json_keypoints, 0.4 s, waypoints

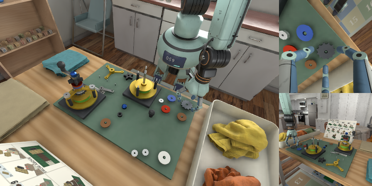R 335 181 52, 0 0 -100, -25 97 0, 69, tips 0 -43 146, 37 21 147, -37 21 146. Base. Camera 821 136 553, -60 -27 -75, -49 87 8
{"arm": {"points": [334.6, 181.3, 171.9, 346.5, 138.3, 51.9, 323.9, 224.5, 51.9], "thumb": [0.0, -42.8, 146.1], "index": [36.6, 21.1, 146.6], "middle": [-36.9, 21.4, 146.3]}, "base": [0.0, 0.0, 0.000]}

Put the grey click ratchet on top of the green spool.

{"arm": {"points": [332.2, 180.4, 151.0, 343.0, 141.7, 31.0, 322.7, 219.2, 31.0], "thumb": [0.0, -38.8, 146.1], "index": [32.6, 19.1, 146.6], "middle": [-32.9, 19.4, 146.3]}, "base": [-0.2, -0.3, 0.000]}
